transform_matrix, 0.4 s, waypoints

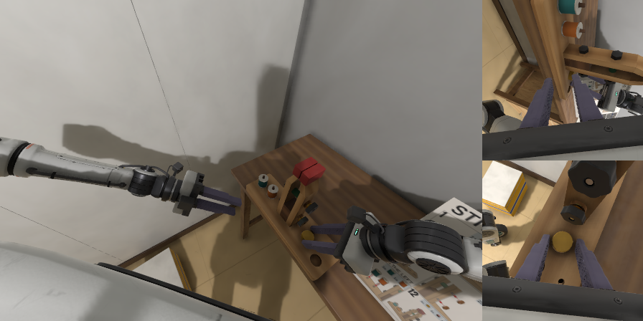R 362 -138 52, 23 45 -86, 90 -44 0, 44. L 372 103 102, 19 -88 -44, 35 -36 86, 33. Base. Head 15 47. Camera 147 21 562, 66 18 -73, 26 -97 0
right matrix: 0.381 0.897 0.225 0.362 0.776 -0.443 0.450 -0.138 0.503 0.003 -0.864 0.052; gripper: 0.044
left matrix: 0.915 0.355 0.190 0.372 0.320 -0.355 -0.878 0.103 -0.244 0.865 -0.439 0.102; gripper: 0.033
base: 0.000 0.000 0.000
head: 0.263 0.820

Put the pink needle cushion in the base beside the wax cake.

right matrix: 0.432 0.896 0.105 0.366 0.870 -0.444 0.214 -0.204 0.238 -0.001 -0.971 0.136
left matrix: 0.916 0.354 0.191 0.372 0.320 -0.355 -0.878 0.103 -0.243 0.865 -0.439 0.102
head: 0.262 0.820
